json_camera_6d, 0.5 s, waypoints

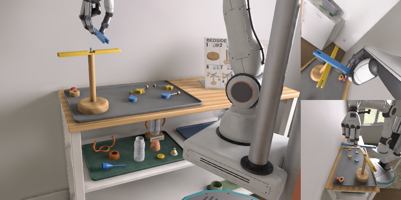R -222 -293 1021, -15 91 38, -91 2 -41, 17, tips 21 46 177, 34 84 178, 9 84 178, -14 60 80, -31 59 73. Camera 431, 4 -93 -36
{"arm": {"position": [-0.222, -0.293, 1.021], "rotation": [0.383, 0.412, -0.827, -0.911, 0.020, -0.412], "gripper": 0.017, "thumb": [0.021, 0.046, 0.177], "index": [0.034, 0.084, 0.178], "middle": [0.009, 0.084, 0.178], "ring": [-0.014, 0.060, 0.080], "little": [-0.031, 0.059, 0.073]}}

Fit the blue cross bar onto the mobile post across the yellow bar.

{"arm": {"position": [-0.250, -0.242, 0.971], "rotation": [0.578, 0.312, -0.754, -0.815, 0.173, -0.553], "gripper": 0.002, "thumb": [0.025, 0.083, 0.163], "index": [0.030, 0.066, 0.172], "middle": [0.008, 0.069, 0.171], "ring": [-0.014, 0.060, 0.079], "little": [-0.030, 0.058, 0.073]}}
